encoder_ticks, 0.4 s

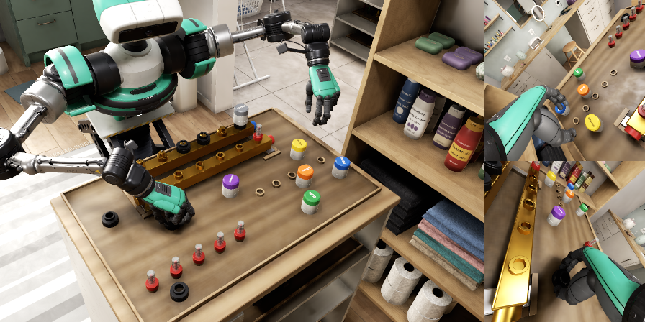R joints 95 55 -68 97 98 -69 -22, 582 -163 888, 0 -1 -100, 49 87 -1, 33, tips 15 23 124, 24 70 125, 6 71 125, -10 40 59, -21 40 54. L joints 136 70 -96 98 97 -73 11, 575 307 1023, 0 -1 -100, -94 33 0, 47, tips 15 -16 124, 24 -78 125, 6 -78 125, -10 -40 66, -21 -39 59. Torso joints 131. Base. Camera 1216 -487 1707, -57 49 -66, 60 80 6
3128,2671,1271,3147,3159,1268,1801,33,15,23,124,24,70,125,6,71,125,-10,40,59,-21,40,54,3595,2845,953,3167,3154,1214,2169,47,15,-16,124,24,-78,125,6,-78,125,-10,-40,66,-21,-39,59,131,0,0,2048

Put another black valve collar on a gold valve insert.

3153,2673,1282,3160,3165,1245,1831,17,16,35,122,23,65,124,6,64,123,-10,41,57,-21,40,52,3595,2846,953,3168,3154,1214,2169,48,16,-15,124,24,-79,125,6,-78,125,-10,-40,66,-21,-39,60,131,0,0,2048
